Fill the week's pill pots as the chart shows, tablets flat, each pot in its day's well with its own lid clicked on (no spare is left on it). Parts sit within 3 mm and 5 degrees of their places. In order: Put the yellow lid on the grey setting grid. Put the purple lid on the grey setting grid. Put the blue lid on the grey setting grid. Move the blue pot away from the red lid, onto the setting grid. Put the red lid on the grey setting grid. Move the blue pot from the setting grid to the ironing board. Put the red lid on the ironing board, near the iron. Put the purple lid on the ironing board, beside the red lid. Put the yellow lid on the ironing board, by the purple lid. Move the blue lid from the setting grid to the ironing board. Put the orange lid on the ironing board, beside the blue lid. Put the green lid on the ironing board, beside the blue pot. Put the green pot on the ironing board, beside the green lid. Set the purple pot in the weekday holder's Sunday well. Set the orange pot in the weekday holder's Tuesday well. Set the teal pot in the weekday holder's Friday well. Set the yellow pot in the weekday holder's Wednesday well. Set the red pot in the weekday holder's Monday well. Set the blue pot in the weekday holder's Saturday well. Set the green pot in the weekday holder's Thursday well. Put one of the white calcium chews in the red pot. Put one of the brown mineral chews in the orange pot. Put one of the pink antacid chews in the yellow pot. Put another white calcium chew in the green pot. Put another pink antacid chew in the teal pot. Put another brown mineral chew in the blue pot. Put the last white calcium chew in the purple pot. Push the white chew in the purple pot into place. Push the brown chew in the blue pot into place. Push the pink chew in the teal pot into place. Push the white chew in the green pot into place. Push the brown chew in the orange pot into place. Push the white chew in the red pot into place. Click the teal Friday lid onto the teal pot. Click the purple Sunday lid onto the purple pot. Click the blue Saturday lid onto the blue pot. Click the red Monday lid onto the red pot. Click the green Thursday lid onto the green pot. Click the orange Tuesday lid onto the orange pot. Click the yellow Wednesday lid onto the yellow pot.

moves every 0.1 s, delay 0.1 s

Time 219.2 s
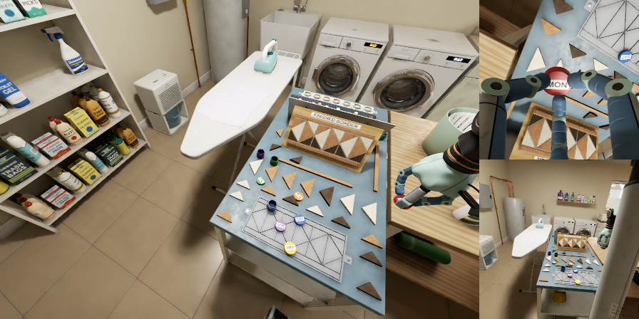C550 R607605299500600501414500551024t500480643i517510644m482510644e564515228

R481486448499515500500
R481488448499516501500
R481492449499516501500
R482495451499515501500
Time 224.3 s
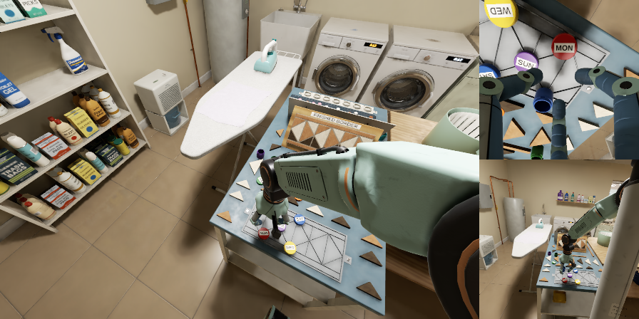C550 R528645314500600500414500552035t500473645i522513644m478513644e545527253

R513505529501505500500
R507505515
hold
hold
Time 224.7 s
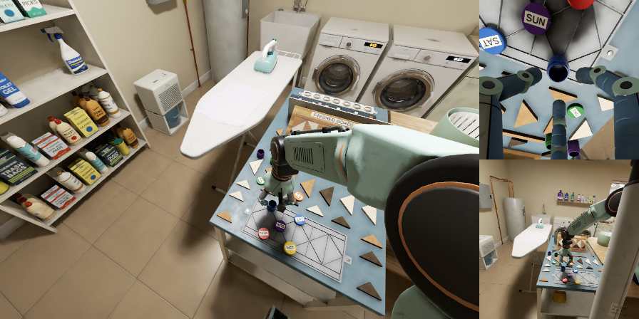C550 R533646325500600500418500557046t500469647i527515646m473516646e545531258

hold
R500509499
R501519499
R502522499
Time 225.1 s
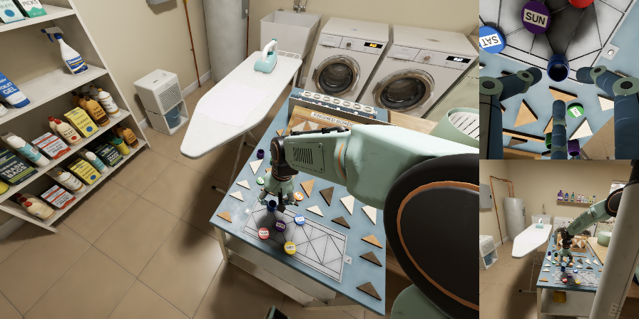C550 R533649325500600500418500557047t500469647i527516646m473516646e545532260

R501520500t500506500i495497500m505497500
R500514500t500503499i497498499m504498499
R500509500t500512496i485491494m516491494
Rt500504500i496498500m504498500
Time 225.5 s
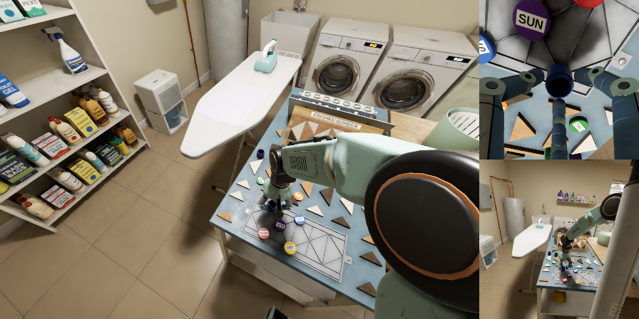C550 R533656325500600500418500557038t500473646i524513646m477513646e545535262

Rt500497502i502501502m497502502
Rt500508498i489494496m510494496
Rt500520490i475486485m525486485
Rt500529484i466481476m534480476
